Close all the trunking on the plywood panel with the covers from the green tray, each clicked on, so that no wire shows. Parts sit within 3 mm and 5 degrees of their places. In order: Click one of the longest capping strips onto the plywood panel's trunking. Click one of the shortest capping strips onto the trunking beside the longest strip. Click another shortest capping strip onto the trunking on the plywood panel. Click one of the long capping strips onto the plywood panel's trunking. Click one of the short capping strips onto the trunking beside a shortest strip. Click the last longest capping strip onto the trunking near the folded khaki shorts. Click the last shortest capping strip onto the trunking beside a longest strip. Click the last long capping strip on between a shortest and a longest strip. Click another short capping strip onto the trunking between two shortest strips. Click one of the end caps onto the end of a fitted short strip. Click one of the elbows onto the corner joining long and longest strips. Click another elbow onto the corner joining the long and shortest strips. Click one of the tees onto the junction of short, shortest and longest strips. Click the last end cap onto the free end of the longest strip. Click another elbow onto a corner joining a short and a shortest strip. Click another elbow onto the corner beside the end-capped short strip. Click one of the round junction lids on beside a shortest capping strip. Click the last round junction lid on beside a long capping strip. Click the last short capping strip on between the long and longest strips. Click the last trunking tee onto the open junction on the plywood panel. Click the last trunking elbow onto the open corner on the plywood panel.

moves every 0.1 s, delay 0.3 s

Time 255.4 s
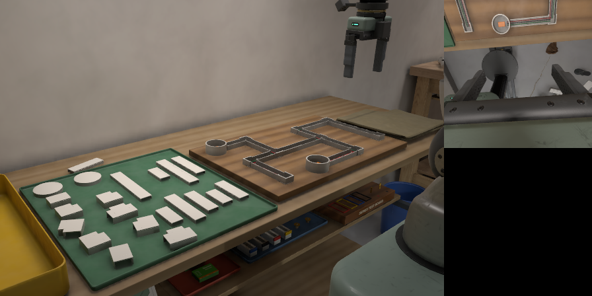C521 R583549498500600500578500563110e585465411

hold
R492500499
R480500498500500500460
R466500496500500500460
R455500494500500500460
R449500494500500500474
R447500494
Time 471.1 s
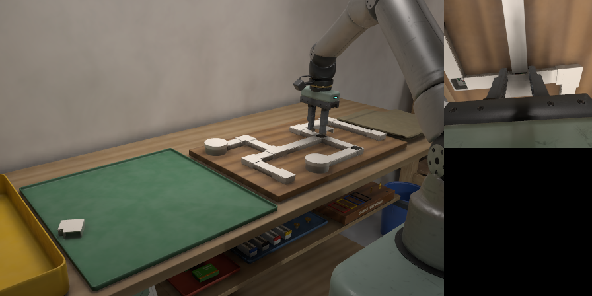C521 R571604551500600500438500578034e582506470

R499503501
R498507501501500501500
R498510501
R500510500
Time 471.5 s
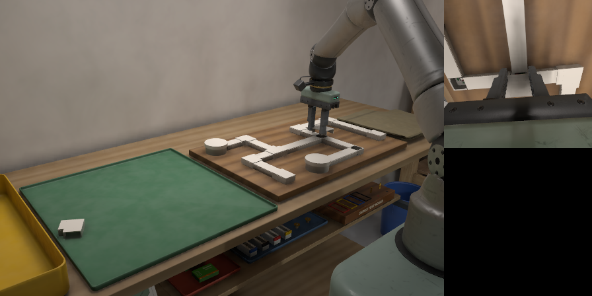C521 R571604551500600500438500578034e582506470

R500511500
R500511500
hold
hold
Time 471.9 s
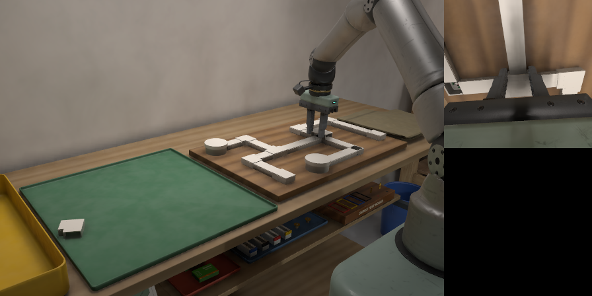C521 R570608551499600501438499578034e582508472

R500501500
hold
R500501500500500500510
R500500500499500500508
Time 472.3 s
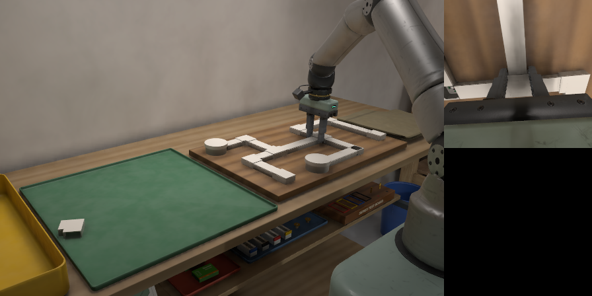C521 R570611551500600501438499578034e582509472

R500497500
R500490500
R502485502
R511489509
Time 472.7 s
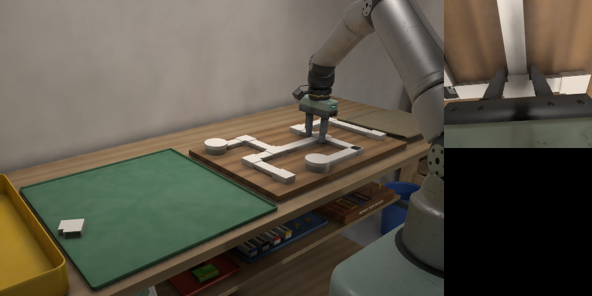C521 R570610551500600500438500578042e582509472

R520497515500500500472
R515506512
R505511504
R500517500
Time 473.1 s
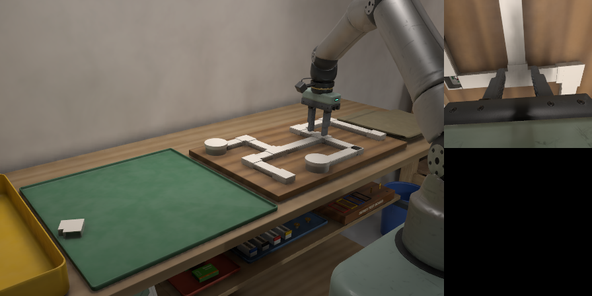C521 R575606555500600500438500578014e585510473

R501519500
R500521499
R501521500
hold
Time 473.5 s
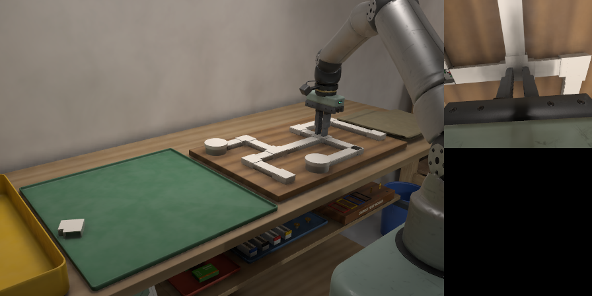C521 R576609556499600501438499578014e585512474

hold
R497500498
R492481493
R477474482500502500500
R465479473500503500528
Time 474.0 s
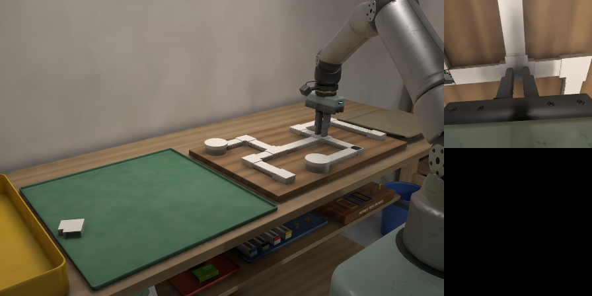C521 R576609556500600501438499578014e585512474

R458492469499504501500
R458496468499504501500
R458498467499504501500
R457499467499504501500
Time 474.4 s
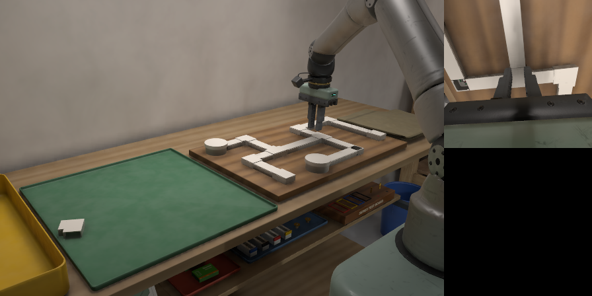C521 R564601547499600500440500580042e579501466

R457499468499504501500
R457500468499504501500
R457500468499503501500e479490483
R458500467499503501500
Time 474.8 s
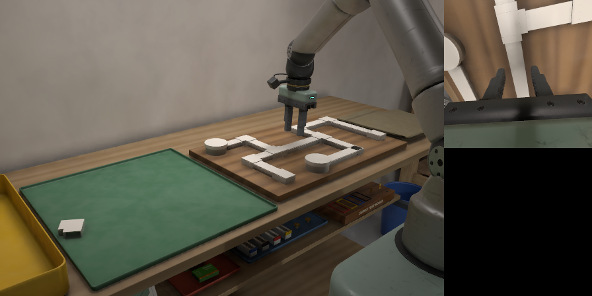C521 R546600532498600499445500584042e571494459

R458500467499504501500
R458500468499504501500
R457500468499504501500
R457500468500504501500
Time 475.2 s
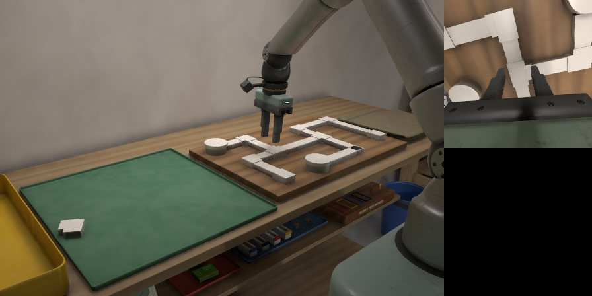C521 R527600518496600498450500587042e563491451

R458500468500504501500
R458500467499504501500
R458500468499504501500
R457500468499503501500
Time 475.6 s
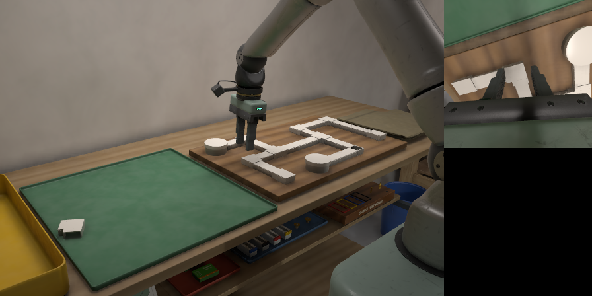C521 R508600504495600498456500590042e555489445

R457500468500503501500
R458500468500504501500
R458500467499504502500
R457500468499504502500
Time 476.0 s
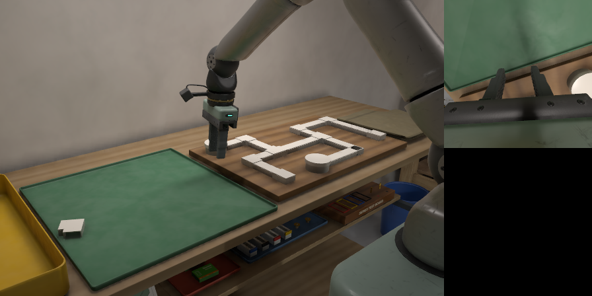C521 R490600489493600497461500592042e546490439

R457500468500504501500e477507483
R458500467500504501500e476508482
R458500467500503501500
R458500468499503501500
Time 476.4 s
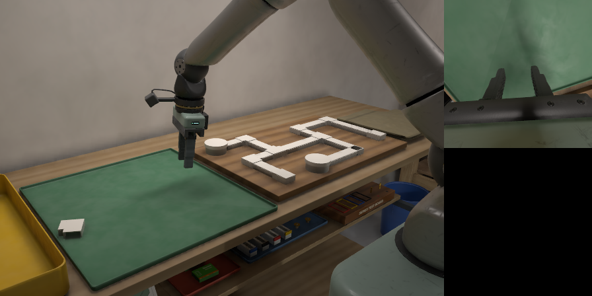C521 R471600475491600497467500594042e537492433

R457500468499504501500
R458500468500504502500
R458500468500504502500
R457501468500504501500
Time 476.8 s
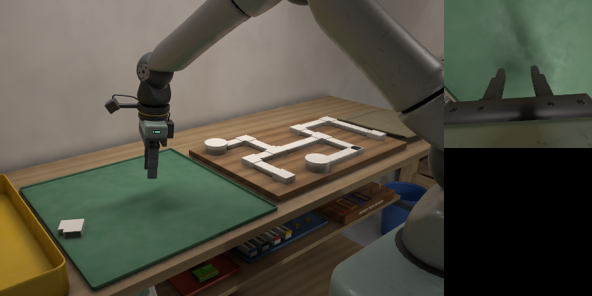C521 R452600460490599497472500596042e527497426

R457502468500504501500
R458504468500504501500
R461506470500503501500
R465510473500503501500
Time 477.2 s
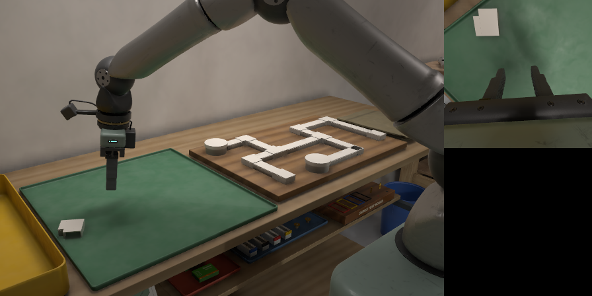C521 R434600446488599497478500598042e517505419

R475513481
R486514490500501501500
R494509496
hold
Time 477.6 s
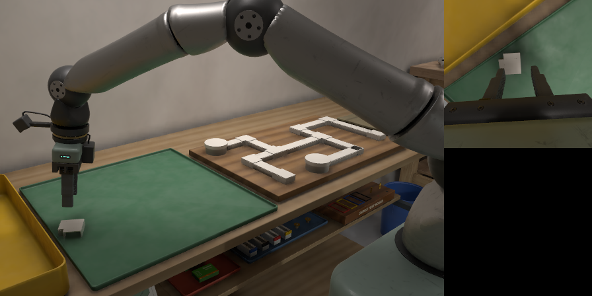C521 R418603433487599498483500599042e508518413

hold
hold
hold
R500511501499500501500
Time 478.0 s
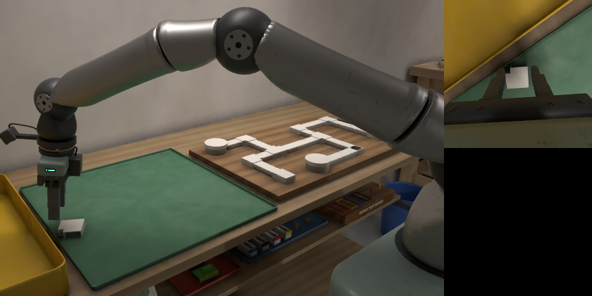C521 R415606431487599498483500599042e507520412

R500522501
R500522501
R500515500
hold
R500503500
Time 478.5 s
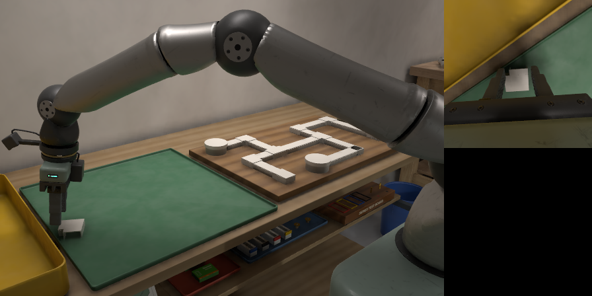C521 R415613432486599497483501599042e506523414

hold
R500500500500500500485
hold
hold
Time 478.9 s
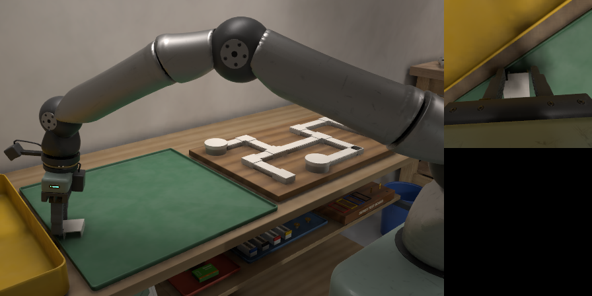C521 R415615432486599497483501599042e505523414

hold
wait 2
R501488501500501500504
R505475503
R519470511500503500500
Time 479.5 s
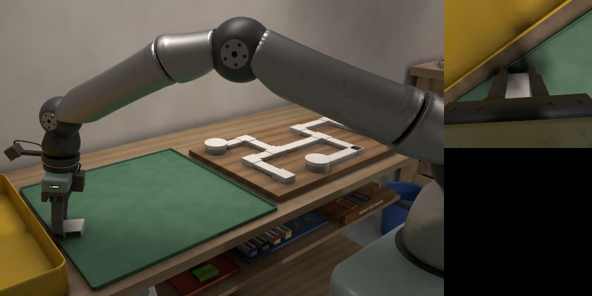C521 R415615432486599497483500599034e505523414

R532473519500505500500
R541479524500507500500e526460504
R545488526500508499500
R547495527500508499500
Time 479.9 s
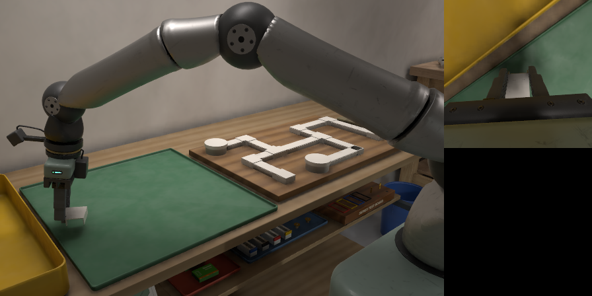C521 R421605435485599498487500599034e512511415

R547498528500508499500
R547499527500508499500
R547500526500508500500
R547500527500508500500
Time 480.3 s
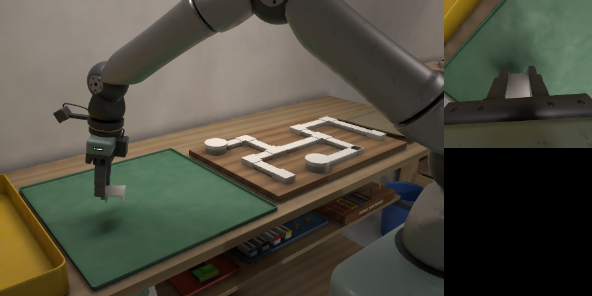C521 R440601447485599500499500600034e524497418

R547500528500508499500
R547501528500508499500
R547501527500508500500
R547500527500508500500
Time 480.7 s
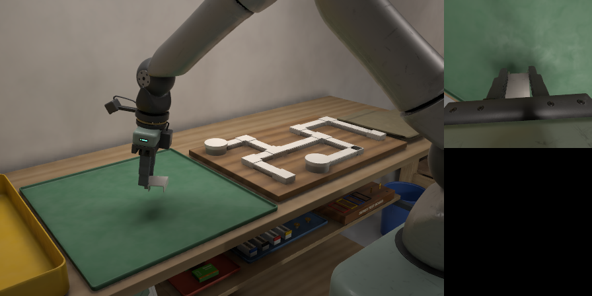C521 R461601459485599501511500599034e534489422

R547500527500508500500
R547500527499508500500
R547500527499508499500e518493507
R546500528500508499500
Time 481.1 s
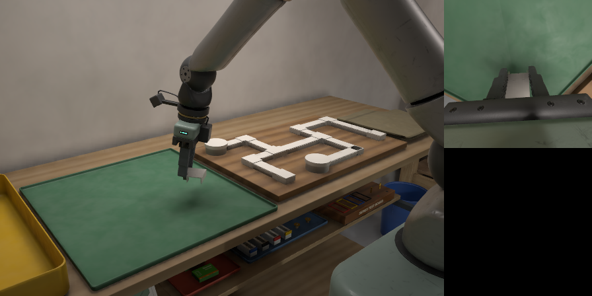C521 R482601471485599503523500597034e545483426

R546501527500508500500
R547501528500508500500
R547500527500508500500
R547500527500508499500
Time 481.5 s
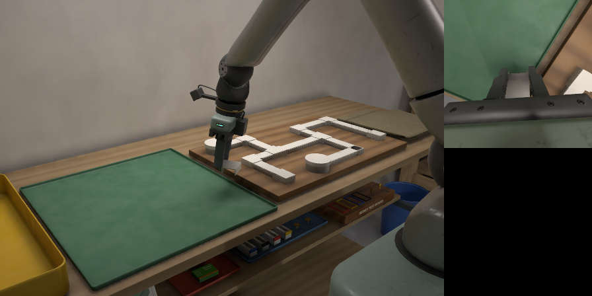C521 R502601483486599504535501594034e553481430

R548501527500508499500
R547501527500508500500
R547500528501508500500
R547500528501508500500
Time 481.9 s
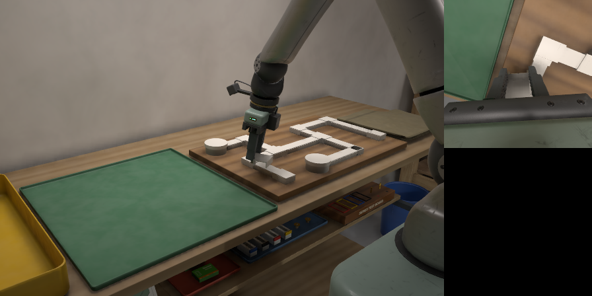C521 R523601495487599506546501589034e561480435

R547500527500509500500
R547500527500508500500
R546500527500508500500
R547501528500508500500
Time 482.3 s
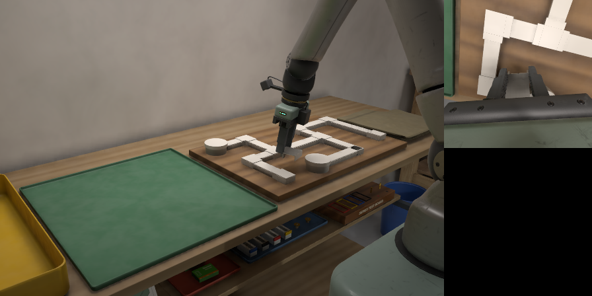C521 R544601508487599508557500582034e569481441

R547501528500508499500e512509516
R547501527500508499500e512510516
R546501526500508500500e514511517
R545502526501508500500
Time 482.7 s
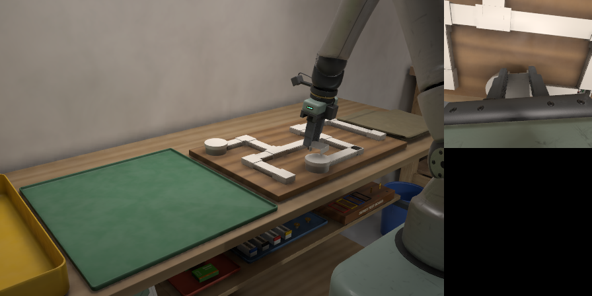C521 R565601520489599509567501575034e576484448

R541503524501507500500
R531506518500505500500
R520507512500504500500
R508504506
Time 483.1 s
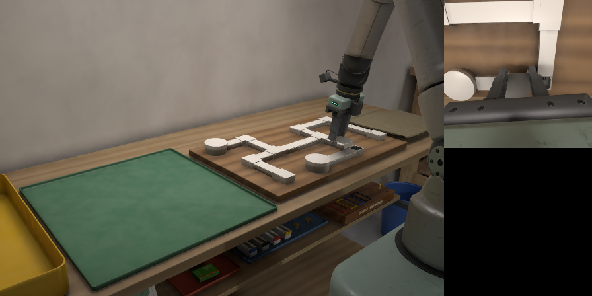C521 R584602532490599511575500566034e582489455

hold
R500500500
hold
hold
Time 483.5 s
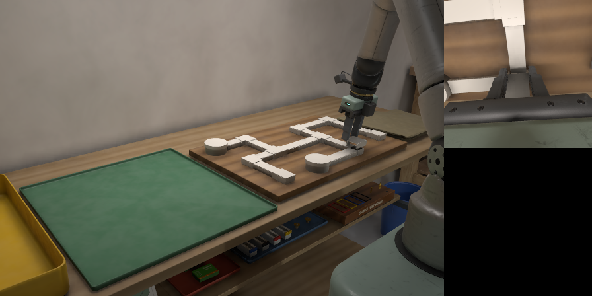C521 R592604536490599511578501562034e585492458

R499502499
R499504499500499500500
R499507500
R500509500
R500510500
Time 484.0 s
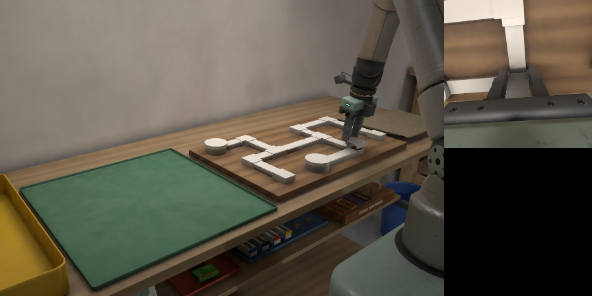C521 R592605536490599511578501563034e585492459

R500510500
R500507500
hold
hold
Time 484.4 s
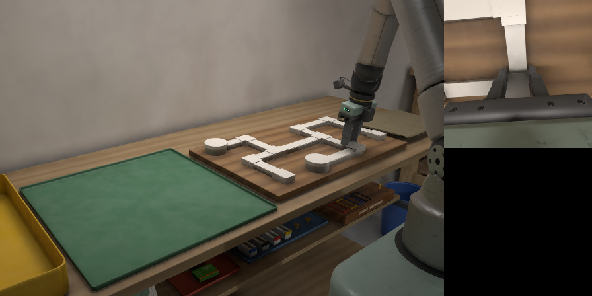C521 R591609536490599511578501563034e585494460

hold
R500500500500500500510
R500499500500500500508
R500493500
R501488499
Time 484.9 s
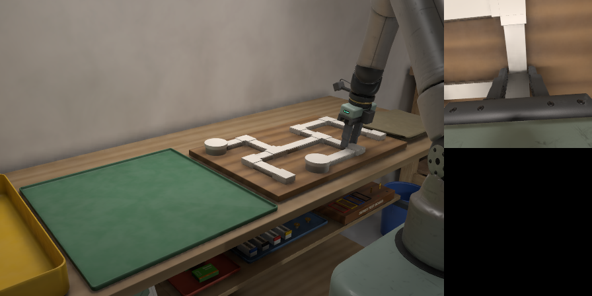C521 R592610536490599511578500563036e585494461

R506490492
R510497487500500500472
R508504491
R503511497
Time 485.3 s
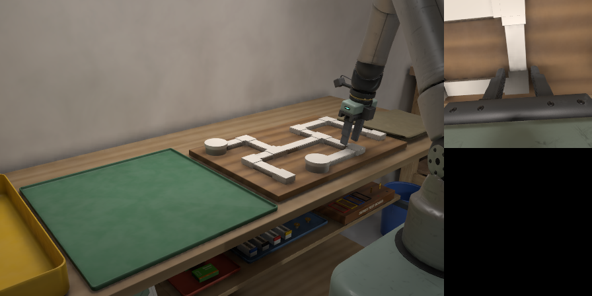C521 R593606534490599511578500563042e585492458

R500516500
R500518499
R500519499
R500519499
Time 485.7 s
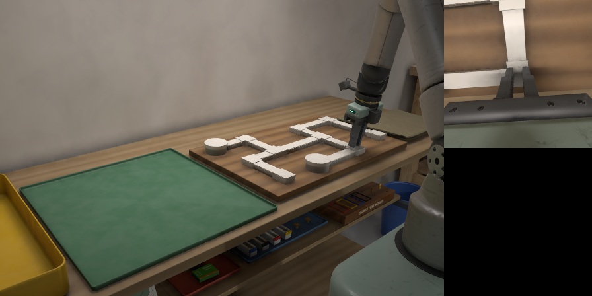C521 R595608532490599512578500563014e587491458

hold
hold
R500500499
R500482499499500500540
R500466495500500500540
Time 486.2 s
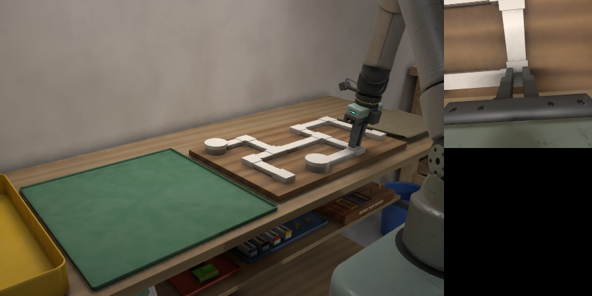C521 R595609532490599512578500563014e587492459

R500461490501500500540
R500467484500500500526
R499473481
R499484488
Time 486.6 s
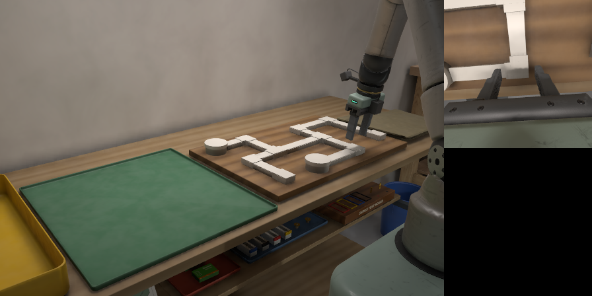C521 R595597530491599512578500563069e587486452

R501495496
hold
hold
hold
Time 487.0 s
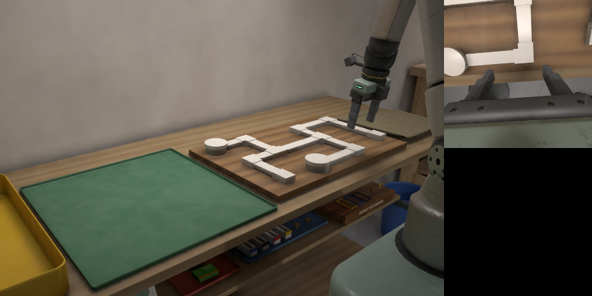C521 R595590525490599511578500563080e587480445

hold
hold
hold
hold
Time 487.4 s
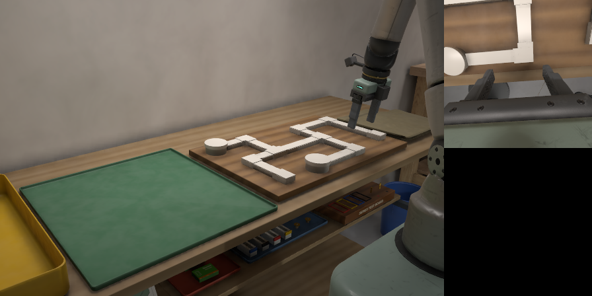C521 R595590525490599511578500563080e587480445

hold
hold
hold
hold
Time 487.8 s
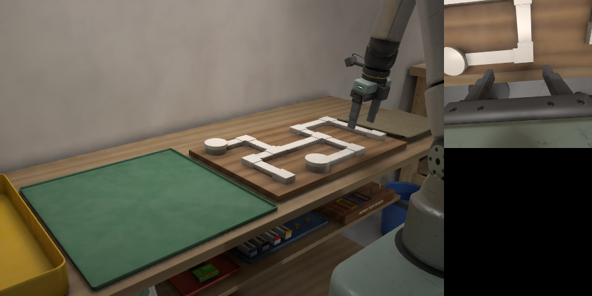C521 R595590525490599511578500563080e587480445

done
